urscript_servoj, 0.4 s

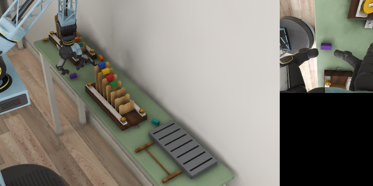R joints 4 44 37 129 -64 28 81, 495 225 47, 0 -1 -100, 100 7 0, 43, tips 0 -34 158, 30 125 157, 0 32 160, -30 124 157. Torso joints 569. Base. Camera -60 -1420 1284, 40 66 -63, 86 -51 0
servoj([0.0740, 0.7725, 0.6447, 2.2490, -1.1203, 0.4923, 1.4217])
rq_move(183)
set_thumb([0.000, -0.034, 0.158])
set_index([0.030, 0.125, 0.157])
set_middle([0.000, 0.032, 0.160])
set_ring([-0.030, 0.124, 0.157])
set_torso([0.569])
set_base([0.000, 0.000, 0.0000])

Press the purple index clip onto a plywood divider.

servoj([0.0448, 0.7997, 0.5980, 2.2467, -1.1683, 0.4487, 1.4592])
rq_move(190)
set_thumb([0.000, -0.032, 0.158])
set_middle([0.000, 0.027, 0.160])
set_base([0.000, 0.000, -0.0002])
